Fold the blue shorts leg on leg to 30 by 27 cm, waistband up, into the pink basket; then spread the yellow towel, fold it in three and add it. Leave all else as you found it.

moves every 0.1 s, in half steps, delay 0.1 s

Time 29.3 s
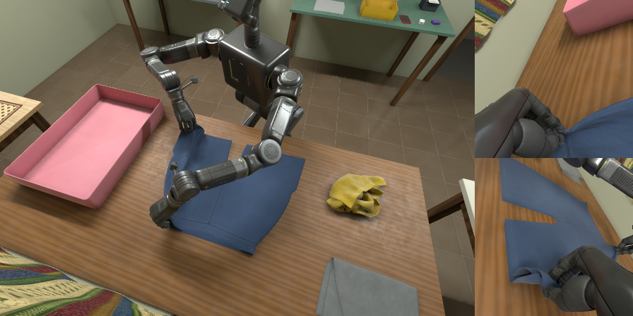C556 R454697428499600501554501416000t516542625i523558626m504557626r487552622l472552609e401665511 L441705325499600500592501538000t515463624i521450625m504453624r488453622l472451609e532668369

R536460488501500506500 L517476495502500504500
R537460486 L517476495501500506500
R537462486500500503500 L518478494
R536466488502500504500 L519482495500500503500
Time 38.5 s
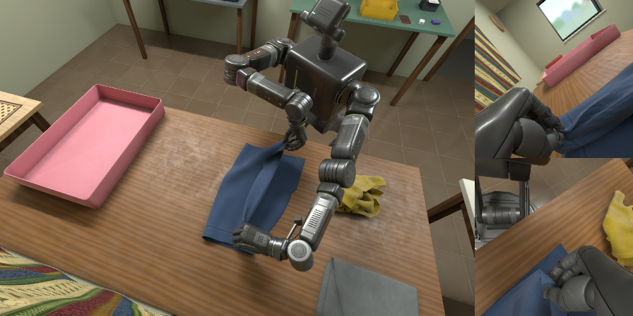C556 R558688399454588506588547497000t517542625i523558626m504556626r487551622l472552609e505636448 L508700306453586522579552467000t515462624i522449626m504453624r488453622l472451609e591666348

R529528495 L514512496500496500500
R529530495 L511512496499494502500
R527532496 L512512497
R525532497 L512512497497496500500
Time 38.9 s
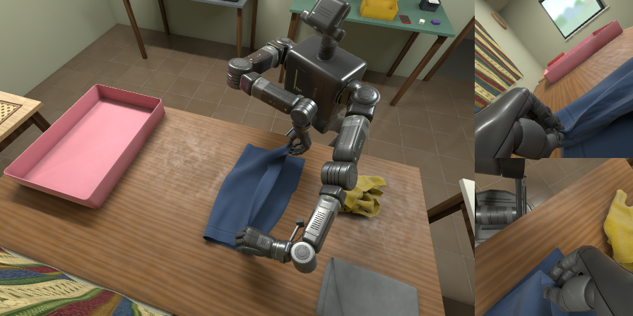C556 R563695397453588505588547497000t517542625i523558626m504556626r487551622l472552609e508639444 L510703305452585521580552470000t515462624i522449626m504453624r488453622l472451609e594670348

R522532498497500500500 L510512498498496499500
R521532499 L508514499500496500500
R518532499497498500500 L507514501499496502500
R517530498 L507514501499496502500
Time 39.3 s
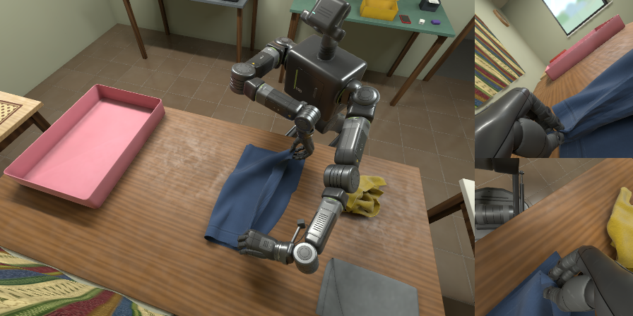C556 R567701396453588504588547496000t517542625i523558626m504556626r487551622l472552609e511643442 L512706303452586519581552472000t515462624i522449626m504453624r488453622l472451609e596673348

R516528500498500499500 L507512501497496500500
R512524502498500499500e504532495 L506510502
R507520503498500499500e503536497 L505508504
R505512504 L502502504500498500500
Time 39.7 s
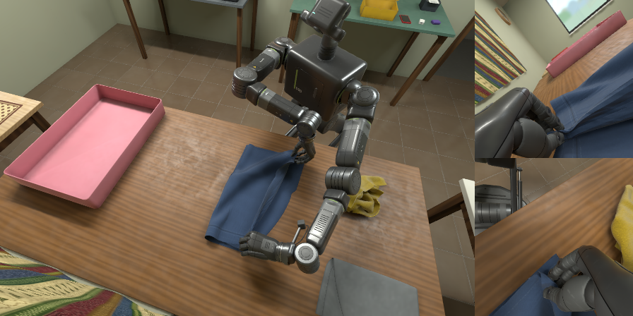C556 R570707395453588503588547496000t517542625i523558626m504556626r487551622l472552609e512648441 L513709303451586517581552473000t515462624i522449626m504453624r488453622l472451609e599676348

L499498504
hold
hold
hold
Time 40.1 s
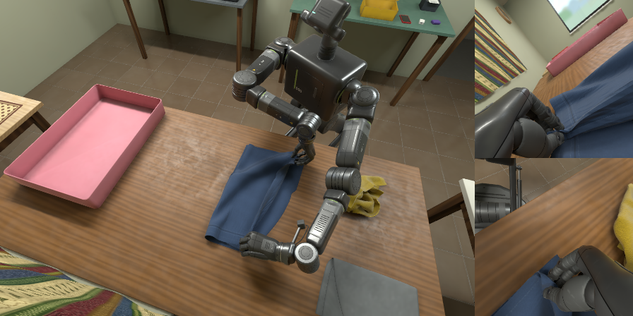C556 R570708395453588503588547496000t517542625i523558626m504556626r487551622l472552609e512649441 L513710303451586517582552474000t515462624i522449626m504453624r488453622l472451609e599676348

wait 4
R502496504
hold
hold
hold
Rt505543472l500501500 Lt506459476
Rt502531483i497484493m501493496r500505500l499506501 Lt504470485i498517491m500502497r499495500l499494501
Rt499502496i498501498m500506499r500512500l499513501 Lt501495497i499495500m500488500r499484501l498486501
Rt498482500i498513500m500514500r500516500l500519500 Lt500513501i500484500m500482501r499480500l499480501
Rt499478500i500515500m500517500r500517500 Lt500518501i500481500m500484500r500486500l501481499
Rt499476501i500514501r500511500l501509499 Lt500520502i500483498m500482501r501491499l502489499
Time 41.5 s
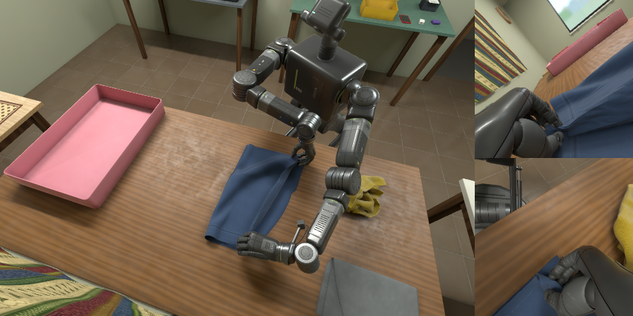C556 R570708395453588503588547496023t515530624i521568625m504568625r487567622l472570610e512649441 L513710303451586517582552474018t515470624i521436626m504437624r487435622l471432610e599676348

Rt500490500i500505500m500505500l501505499 Lt500509501i500491499m500490501r501495499
Rt500498500 Lt500501500i500499500m500496501
Rt500502500i500498500m500499500 Lr500498500
Rm500499500l500501500 Li500503500
Lm500501500
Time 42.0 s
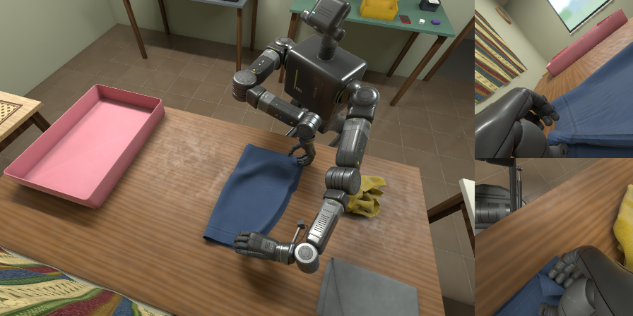C556 R570708395454588503588547496037t515521624i521572626m504572625r487572622l472575609e512649441 L513710303451586517582552474033t515477624i521430625m504429625r487429621l473428610e599676348

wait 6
R500500503498500496500 L512494502498498499500
R502500501498500493500 L521492499500498497500
R502500501499500489500 L531492497501496496500
R504500501500500487500 L531490497501496496500
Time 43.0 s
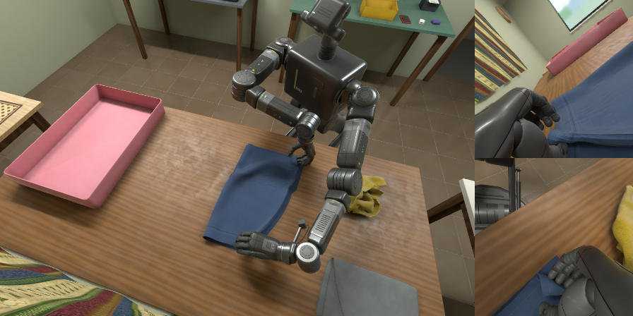C556 R571708395456590502590544496036t515521624i521572626m504572625r487572622l472575609e511650442 L515709302452586516582551474032t515477624i521430625m504430625r487429621l473428610e603678347

R504502501500500484500 L531490494501494493500
R508502499498500483500 L528488494501494493500
R511502499498500483500 L527488496501494493500
R512500497498500483500 L521488499501492493500
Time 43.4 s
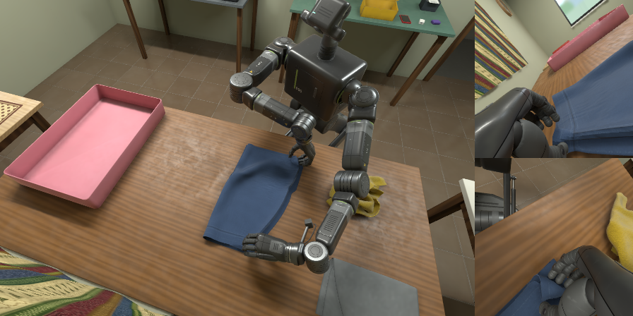C556 R572709395466594502594534496036t515521624i521572626m504572625r487572622l472575609e508655444 L521708301455588515586547478032t515477624i521430625m504430625r487429621l473428610e609679346

R517500498499500482500 L516486500500490490500
R522500498498502480500 L512484502502488488500
R534502502498502480500 L510482503502486488500
R546502506497502482500 L510482503503484487500
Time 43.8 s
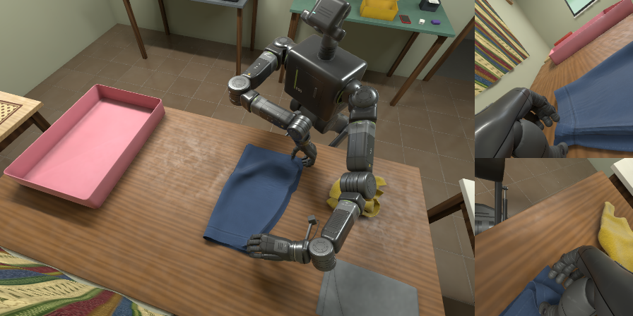C556 R576710394478598501597522495036t515521624i521572626m504572625r487572622l472575609e508660445 L524706300460591513590541485032t515477624i521430625m504430625r487429621l473428610e615679345

R555502511499502482500 L510480503503482487500
R557500512499504482500 L507478503503482487500
R542498511498506483500 L506478505503484487500
R525490507497510485500 L503478505503484487500
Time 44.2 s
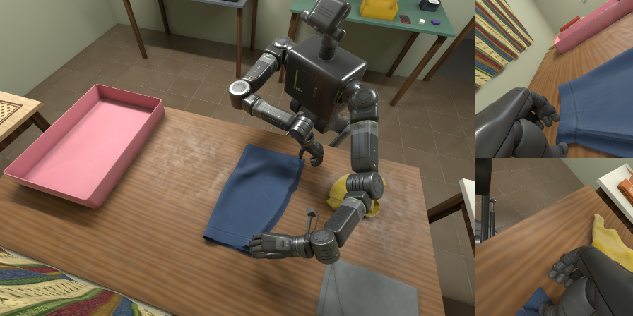C556 R587711395490600501599510493036t515521624i521572626m504572625r487572622l472575609e509665445 L526703300467594511594533496032t515477624i521430625m504430625r487429621l473428610e619678344

R507470503497514488500e484496510 L502480507502482488500e516482493
R499450502499518489500e480466509 L499480507502480488500
R493442502499520492500e475446508 L499480507500480490500
R492446501499522494500e477448510 L498480509500480490500
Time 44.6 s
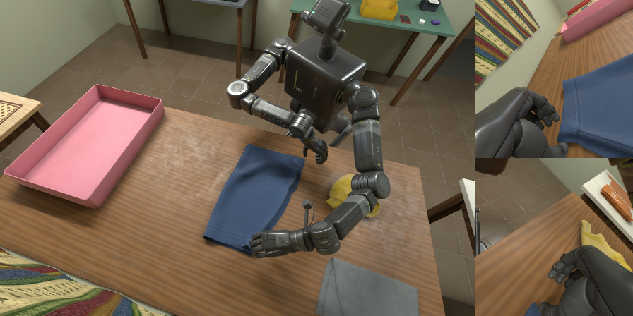C556 R589704396498600500599502483036t515521624i521572626m504572625r487572622l472575609e506660447 L526699301474596509596525509032t515477624i521430625m504430625r487429621l473428610e622675342

R487454500500522497500e480448512 L500484510500480490500
R483460499500522500500e482442513 L498482509500482490500
R476464501500522500500e481448518 L497482510500482490500
R472468500500522500500 L495484509500482490500
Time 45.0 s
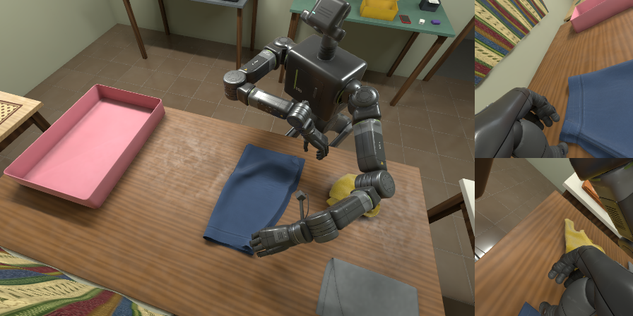C556 R586696395500600500595500468036t515521624i521572626m504572625r487572622l472575609e501650450 L526697302480598506596519521032t515477624i521430625m504430625r487429621l473428610e623673342

R466468498500520500500 L494486511500482490500
R463472498500520500500 L494486511500484490500
R460474499500518500500 L494486511499484492500
R459478500500518500500 L492486509499484492500
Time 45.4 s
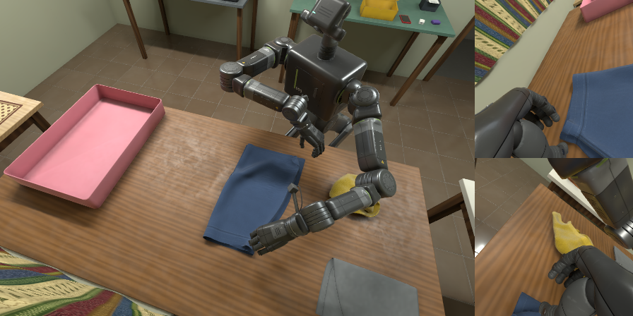C556 R579690395500600500590500455036t515521624i521572626m504572625r487572622l472575609e497645454 L525695303486599505594512533032t515477624i521430625m504430625r487429621l473428610e622670341

R457480499500516500500 L492486509501486493500
R458484497499516502500 L492488509501486493500
R460486499500514500500 L492488509499488494500
R460488499500514500500 L492490509499488494500
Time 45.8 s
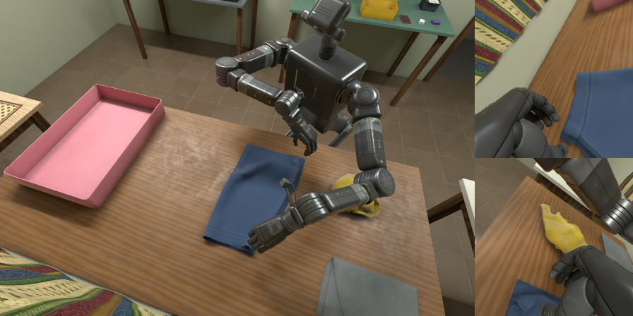C556 R571687394500600500584500446036t515521624i521572626m504572625r487572622l472575609e493644459 L524693304490599504590508542032t515477624i521430625m504430625r487429621l473428610e620669341

R464490500500512500500 L495492509499490494500
R468492498499510502500e489490517 L495492509499490494500
R482496501500506500500
hold
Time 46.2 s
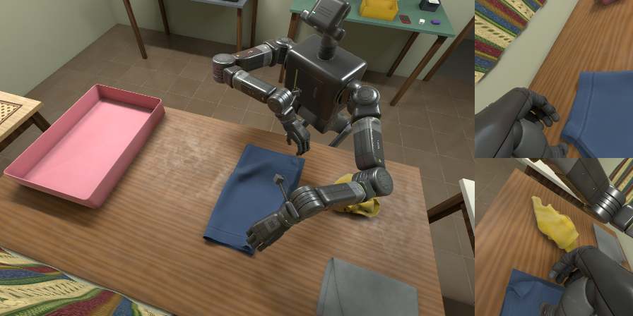C556 R564686393500600500580500440036t515521624i521572626m504572625r487572622l472575609e491642463 L523692305493600503588504548032t515477624i521430625m504430625r487429621l473428610e618668341

hold
hold
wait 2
L497498503
hold
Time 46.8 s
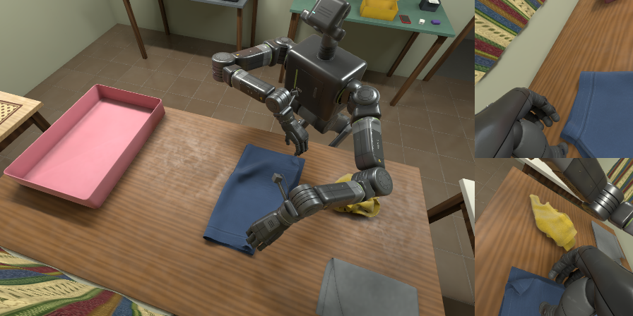C556 R564686393500600500579500439036t515521624i521572626m504572625r487572622l472575609e491642463 L523692305494600503588504548032t515477624i521430625m504430625r487429621l473428610e618668341

hold
hold
R500498503498498499500t500497500i500503500m500503500r500504500l500503500
R499500502498494499500t500491500i500509500m500509500r500509500l500509500
R499500502497492497500i500509500m500509500r500509500
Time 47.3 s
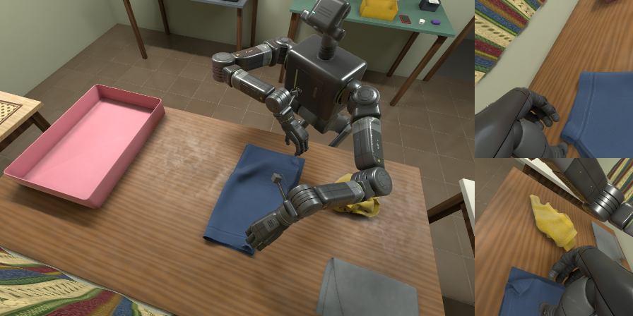C556 R564686393501600500580499440042t515518624i521575626m504576625r487576622l472578609e491643463 L523692306494600503588504548032t515477624i521430625m504430625r487429621l473428610e617668341

R500502500498490496500l500506500
R502504501498490496500
R502504501498490496500
R502504501498490496500
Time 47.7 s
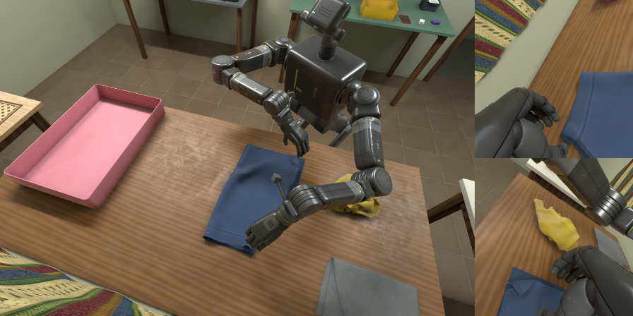C556 R564687393503600499584496446054t515512624i521581626m504582625r487582622l472584609e490646463 L523692305494600503588504548032t515477624i521430625m504430625r487429621l473428610e617668341

R501506498498488496500
R503508500498488496500
R502510501498486496500
R502512501497486495500
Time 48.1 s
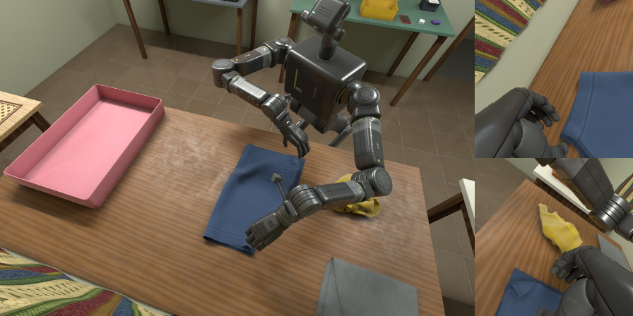C556 R564689392507600498588493453055t515512624i521581626m504582625r487582622l472584609e491651462 L523692305494600503588504548032t515477624i521430625m504430625r487429621l473428610e617668341

R502514501497486495500
R504514501497486495500
R504516501497486495500
R504518501498484493500
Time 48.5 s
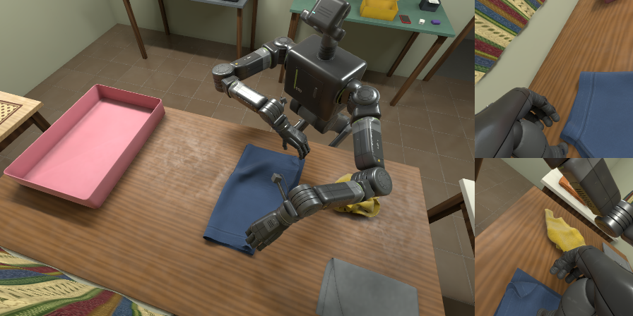C556 R565692392510599497592489462055t515512624i521581626m504582625r487582622l472584609e492656462 L523692305494600503588504548032t515477624i521430625m504430625r487429621l473428610e617668341

R503520500498484493500
R504522501498484493500
R504522501497484495500
R504524501497482495500
